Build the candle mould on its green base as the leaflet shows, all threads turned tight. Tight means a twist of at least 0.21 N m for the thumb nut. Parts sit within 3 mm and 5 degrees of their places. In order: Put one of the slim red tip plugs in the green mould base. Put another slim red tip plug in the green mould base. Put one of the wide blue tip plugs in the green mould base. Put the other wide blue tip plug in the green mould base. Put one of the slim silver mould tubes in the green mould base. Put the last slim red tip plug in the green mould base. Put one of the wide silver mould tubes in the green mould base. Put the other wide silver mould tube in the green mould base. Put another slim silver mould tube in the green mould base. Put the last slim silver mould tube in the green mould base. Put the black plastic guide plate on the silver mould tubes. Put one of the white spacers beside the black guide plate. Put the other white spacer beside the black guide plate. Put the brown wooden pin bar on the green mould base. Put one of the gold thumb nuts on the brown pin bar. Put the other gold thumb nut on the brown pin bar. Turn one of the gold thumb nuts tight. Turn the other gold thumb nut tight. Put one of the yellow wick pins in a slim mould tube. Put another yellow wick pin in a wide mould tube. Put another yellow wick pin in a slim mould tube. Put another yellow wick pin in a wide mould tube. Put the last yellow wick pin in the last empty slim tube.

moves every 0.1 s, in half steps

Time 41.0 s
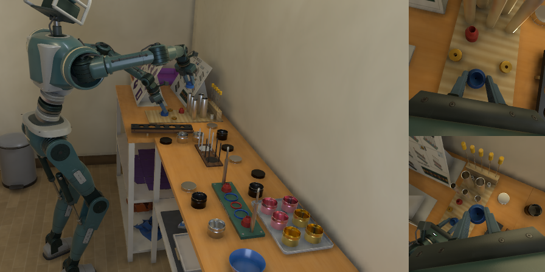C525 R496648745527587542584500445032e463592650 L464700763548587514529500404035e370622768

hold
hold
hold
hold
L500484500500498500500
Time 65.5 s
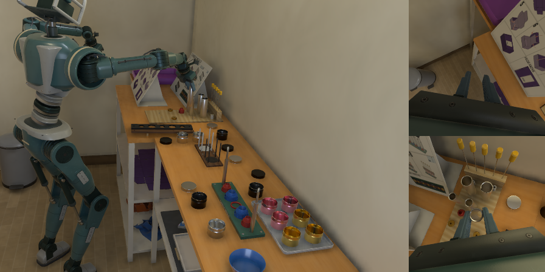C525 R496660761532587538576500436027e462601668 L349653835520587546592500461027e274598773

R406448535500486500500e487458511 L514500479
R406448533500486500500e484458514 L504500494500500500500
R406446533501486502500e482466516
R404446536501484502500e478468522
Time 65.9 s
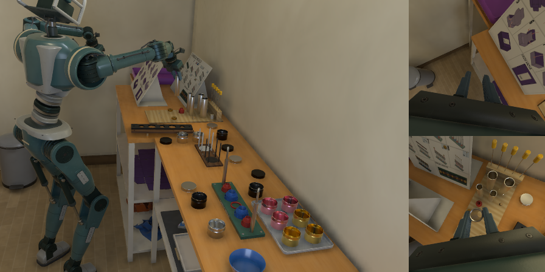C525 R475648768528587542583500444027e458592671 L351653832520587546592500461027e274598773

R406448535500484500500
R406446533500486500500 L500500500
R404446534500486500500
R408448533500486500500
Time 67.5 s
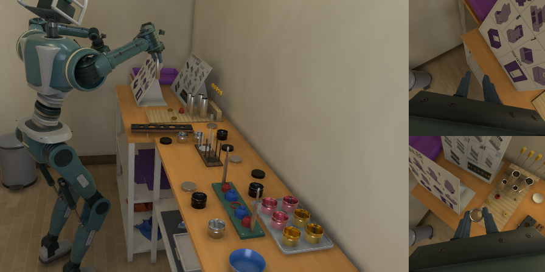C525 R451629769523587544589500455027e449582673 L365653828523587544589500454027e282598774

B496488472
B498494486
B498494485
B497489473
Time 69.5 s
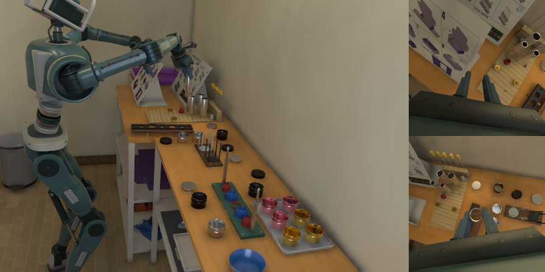C525 R496629703537587533567499425027e460582612 L438654788537587533566500425027e342598767

B501485463
B501486469
B500493484
B500495487
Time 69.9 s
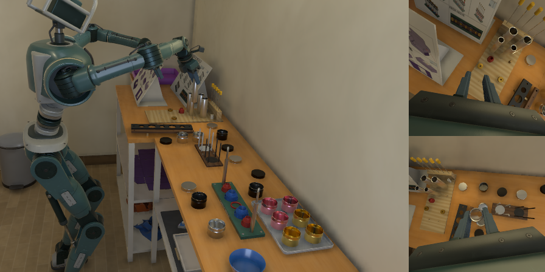C525 R504629686539587530560500420027e460582598 L453653776540587530560500420027e356598763

B501490475
B503485464
B503485466
B501491480
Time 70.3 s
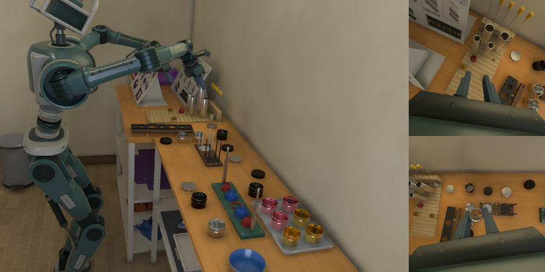C525 R513629666542587527552501415027e460582585 L470653760542587526552500415027e371598758

hold
hold
hold
hold
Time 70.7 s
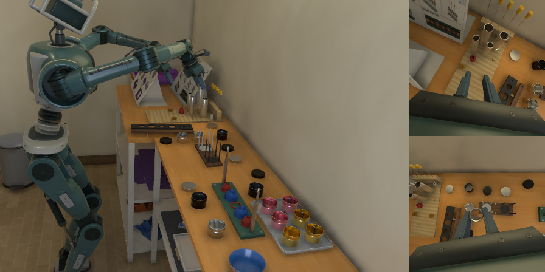C525 R512629667542587526552500415027e459582584 L469653761543587526552500415027e372598758

hold
hold
hold
hold
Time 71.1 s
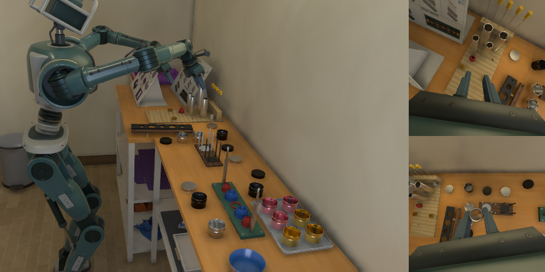C525 R512629667542587526552500415027e459582583 L469653761543587526552500415027e372598758

L511522509
L523548520
L533570529
L537582536
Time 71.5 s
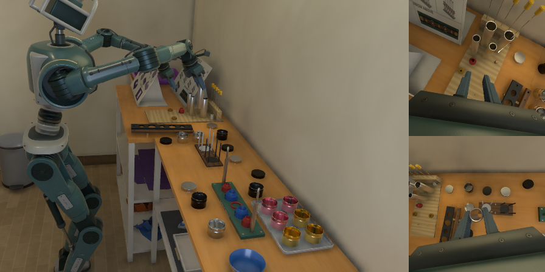C525 R512629667542587526552500415027e459582583 L475665766542587526552500415027e377601757

L539586536
L541586535e557534481
L542586537e560538476
L539584536e560546472
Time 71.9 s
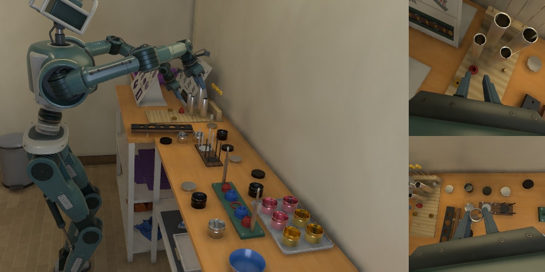C525 R512629667542587526552500415027e459582583 L484684774542587526552500415027e389608753

L533572531
L527554525
L515530512
hold
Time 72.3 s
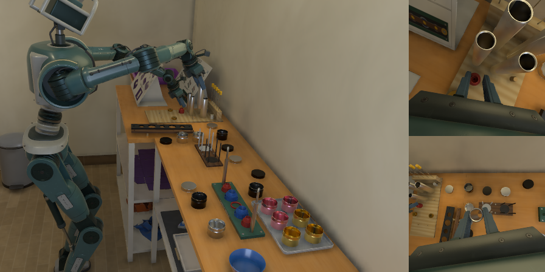C525 R512629667542587526552500415027e459582583 L488694779542587526552500415027e398617747

hold
hold
L496522501
L494542502
L496532501
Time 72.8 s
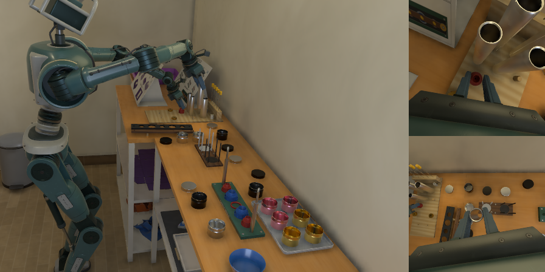C525 R512629667542587526552500415027e459582583 L488699779542587526552500415027e398620747

hold
hold
L500500500498498501473
hold
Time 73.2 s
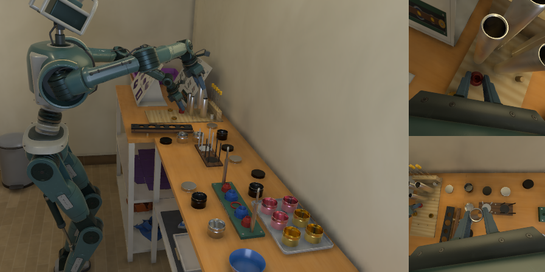C525 R512629667542587526552500415027e459582583 L488700779542587526553499415022e399621746

L500500500500500500500
hold
R501500497 L498496501
R511500484 L498472501
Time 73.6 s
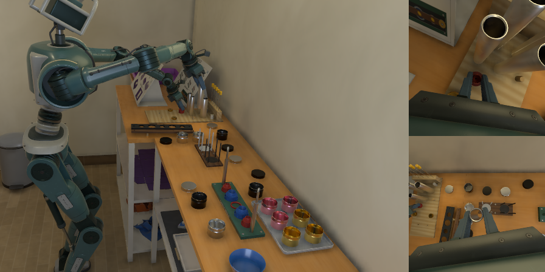C525 R512629666542587526553500415027e459582583 L487699779542587526553500415020e398621747

R524500465 L500442500500502500500
R537500446 L501416497500504500500e482454516
R546500434 L501402497500508500500e480448517
R550500429 L502396499500510500500e479450513
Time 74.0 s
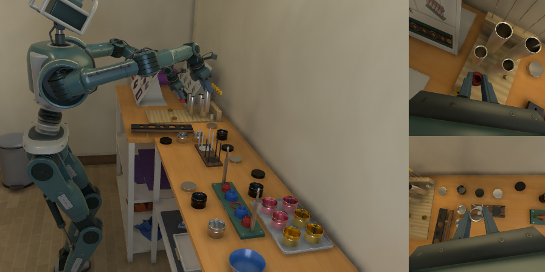C525 R521629654542587526553500415027e460584576 L488680779544587524549500413020e394611750

R549500431 L501394497500510500500
R539498445 L503396489500510500500
R529500459 L505404477500512500500
R516500478 L511426450500512500500
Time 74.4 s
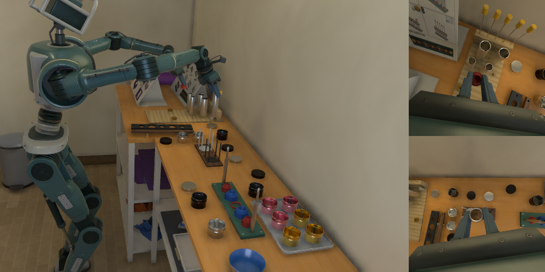C525 R529629643542587526553500415027e461586569 L488658775546586521541500409020e390602752

L518448420500512500500e506472494
L521472405501512502500e517476488
L523488398500512500500e518480486
L523496396500510500500
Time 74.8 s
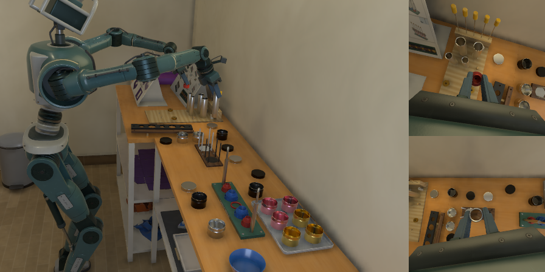C525 R529629643542587526553500415027e461586568 L494652753547587517533500406020e392597750

L521498396500510500500
L523494396498510501500
L523496398498512501500e534488474
L523496398500512500500e538484469
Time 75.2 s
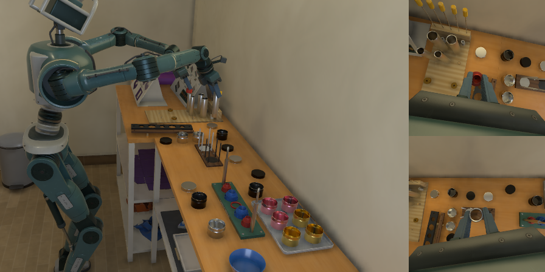C525 R529629643542587526553500415027e461586568 L499651730548587512525500403020e400595745

L521494398500510500500e537488467
L521496396500510500500e540490462
L523496396500510500500e543492457
L523494398499510498500e544494454
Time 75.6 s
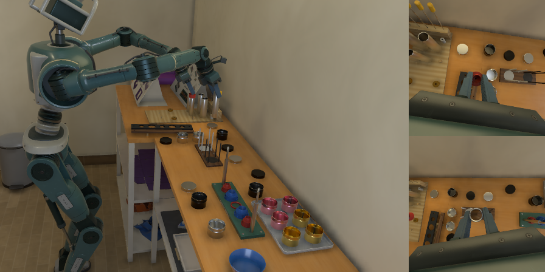C525 R529629643542587526553500415027e461586568 L504650706549587509518500402020e409592736

L523494398499512498500e543494450
L523496396500512500500e543494444
L523496396500510500500
L523494396500510500500
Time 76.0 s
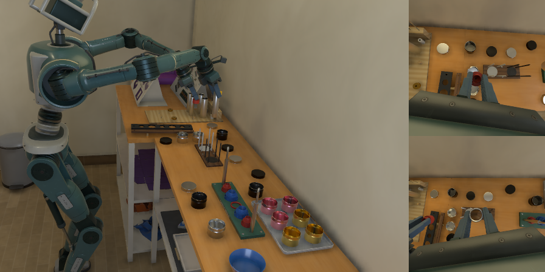C525 R529629643542587526553500415027e461586568 L509649683550587505509500400020e419591724

L521494398500510500500
L518496414499510498500
L514496432499508498500e522496451
L507498464e511496471
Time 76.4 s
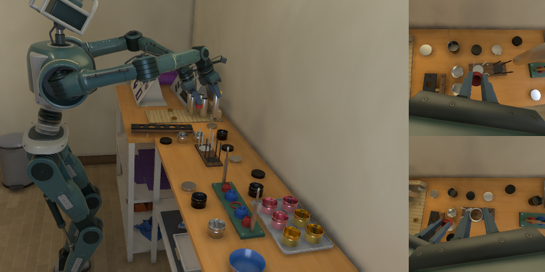C525 R529629643542587526553500415027e461586568 L513648666550587502503500400020e425592711

L503498489
hold
hold
hold
hold
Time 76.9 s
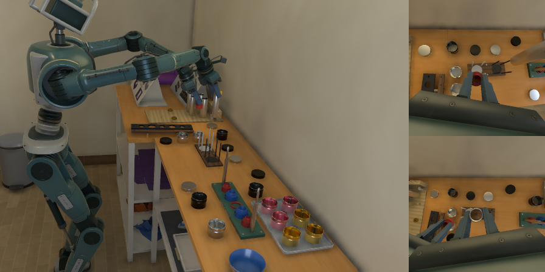C525 R529629643542587526553500415027e461586568 L513648665550586501503500400020e426592710

B502498497
B506491487
B510483476
R504502492 B512480471
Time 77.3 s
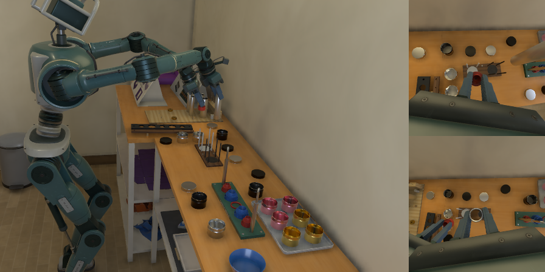C525 R533629634544587524549500413027e462586562 L517648657550586499499499400020e432592705

B511483474
B506490485
B504494491
B507491485
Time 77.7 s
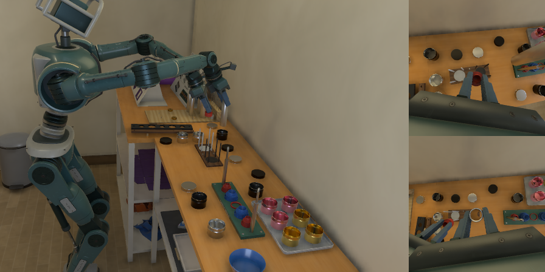C525 R538629619545587522544500410027e463586551 L524648643550587497494500400020e442592696

B512484474
B514480470
B512484477
B506493488
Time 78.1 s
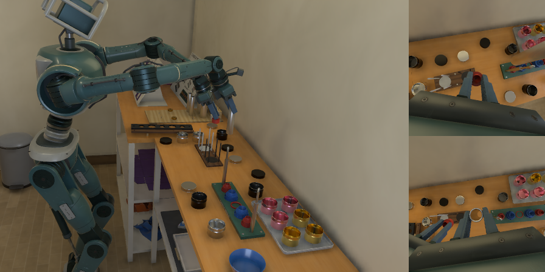C525 R545629599546587519537501407027e465586538 L533649624549587493486500401020e454592683

B506494489
B511488479
B516482470
B515483472
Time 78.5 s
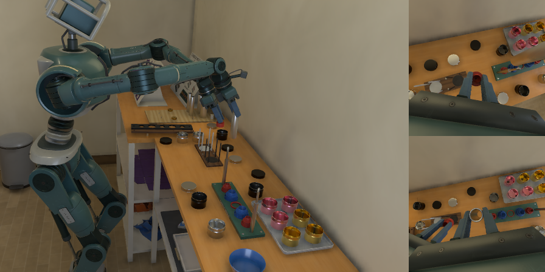C525 R548629585547587516531500405027e465586528 L538648611549586490480500402020e463592674

B509490483
B506494490
B510491483
B516485472
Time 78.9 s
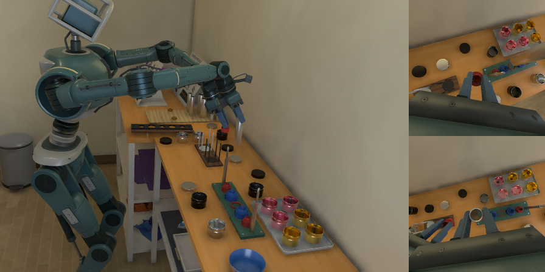C525 R551628573549586513527500404027e465586520 L542648600549586487475499403020e471592666

B518483470
B513487479
B507493488
B510493484
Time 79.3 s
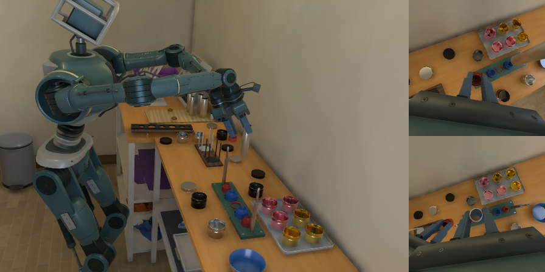C525 R555629554549587510520501402027e465586508 L548648581547587484468500405020e481592653

B517487473
B520484468
B515488476
B508494487
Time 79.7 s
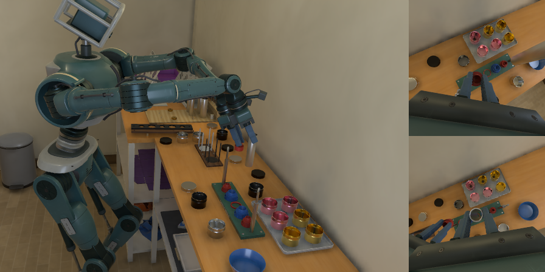C525 R558630534549587507512501401027e465586496 L553649562546587481461500408020e492592640

B510493485
B518488473
B522486467
B517489476
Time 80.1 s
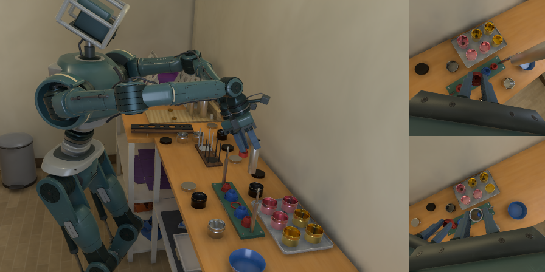C525 R560629518550587503505500400027e464586486 L556649546544587477454500411020e501592627

hold
hold
hold
hold
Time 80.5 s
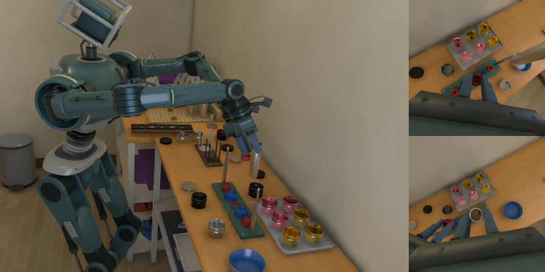C525 R559628515550587502503500400027e464586484 L557648543544586476453500412020e503592624

hold
hold
hold
L498524501
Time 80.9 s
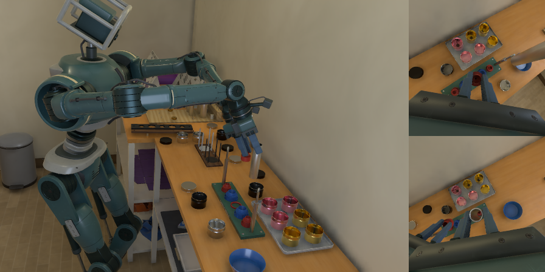C525 R560629515550587502503500400027e464586484 L557648543544586476453500412020e503592624

L497552499
L496576499
L493590498e506540492
L493596498e503542491
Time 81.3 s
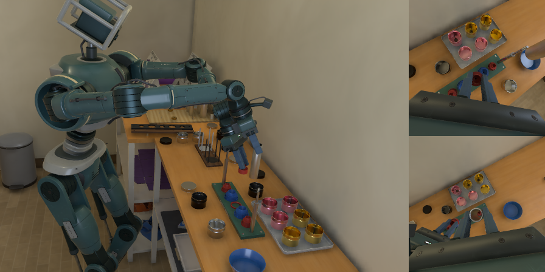C525 R560629515550587502503500400027e464586484 L556664542544587476453500412020e505599623

L495594497e502546487
L493596498e501548483
L494590500499500498500
L494580500
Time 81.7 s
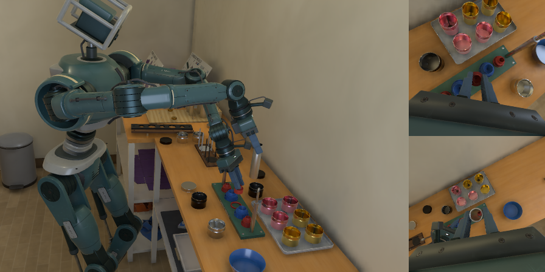C525 R560629515550587502503500400027e464586484 L555685542545586476453500412020e505610620

L496560499
L498530501
L500508500
hold
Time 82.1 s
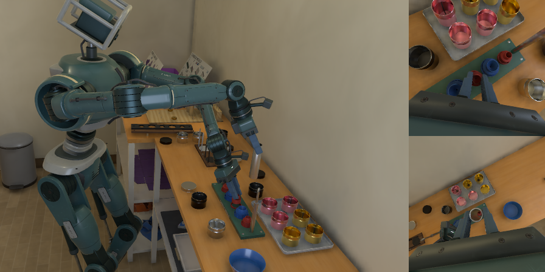C525 R560629515550587502503500400027e464586484 L554693542545586476453500412020e504615619

hold
L501512502
L503524503
L503526501
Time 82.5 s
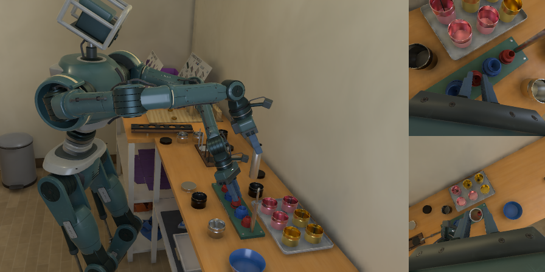C525 R560629515550587502503500400027e464586484 L555697542545586476453500412020e504617618

L500522500
L498524501
L498530501
L500526500501502502500
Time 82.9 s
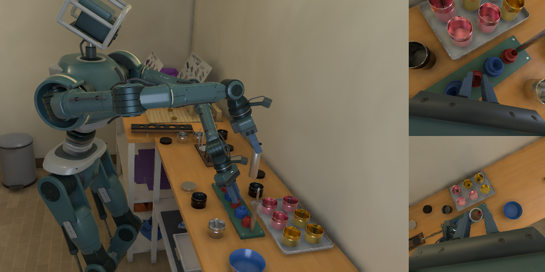C525 R559628515550586502503500400027e464586484 L555699542546585476453500412020e504620618

hold
hold
hold
L498514501e499500492
L498504501503500503510
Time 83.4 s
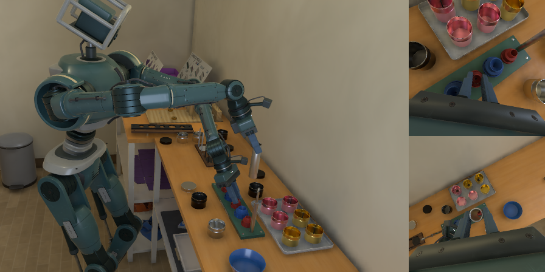C525 R559629515550587502503500400027e464586484 L555699542546585475453500412020e504619618

L498502501
L497502499
hold
L497498499
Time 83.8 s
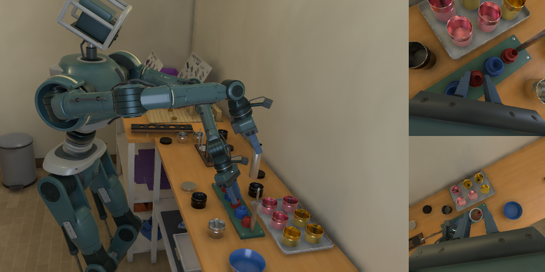C525 R560629515550587502503500400027e464586484 L555699542545586476453500412029e504619618

L500472500
L503438501500498500500
L501410502500492500500e506444513
L501396502500486500522e503436508
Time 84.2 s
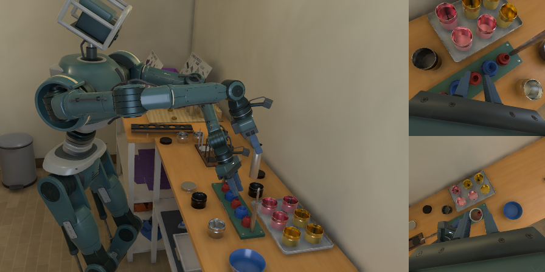C525 R560629515550587502503500400027e464586484 L555687542545586477455500411030e505611620

L501390504500484500500e499434509
R499504503 L500394506500484500500e496438508
R497522516 L499396521500482500500e496438518
R494546532 L495408544500480500500e495442537
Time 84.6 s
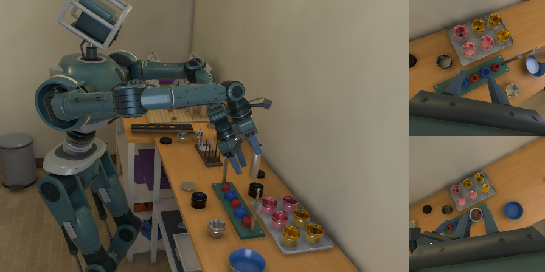C525 R559631516550587502503500400027e464587484 L554662545548586483467500406052e504597623

R492564547 L493440574500480500500e497454562
R490576558 L488472599500482500500e498466583
R489582563 L486490610500484500500e497480592
R489582563 L486498612501484502500e491484594
